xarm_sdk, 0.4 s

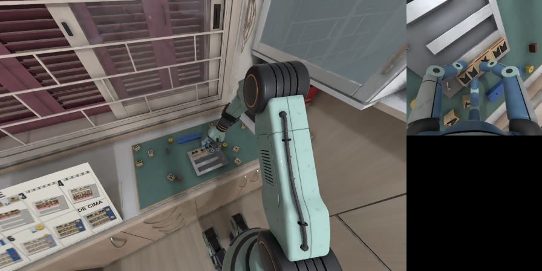R 463 -28 50, 1 46 -89, 86 45 25, 30, tips 0 -23 147, 17 10 145, -23 14 147. Base. Camera 49 179 685, 60 -26 -75, -40 -92 0
arm.set_servo_cartesian([462.5, -28.3, 50.0, 164.4, -23.1, 123.8])
arm.set_gripper_position(180)
arm.move_thumb(0.0, -23.1, 146.6)
arm.move_index(16.9, 9.7, 144.9)
arm.move_middle(-22.6, 14.0, 146.7)
base.move(0.0, 0.0, 0.0)

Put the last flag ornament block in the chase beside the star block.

arm.set_servo_cartesian([458.8, -21.4, 72.6, 165.1, -23.3, 122.5])
arm.set_gripper_position(262)
arm.move_thumb(0.0, -30.1, 146.6)
arm.move_index(24.0, 14.3, 145.9)
arm.move_middle(-26.3, 15.1, 146.6)
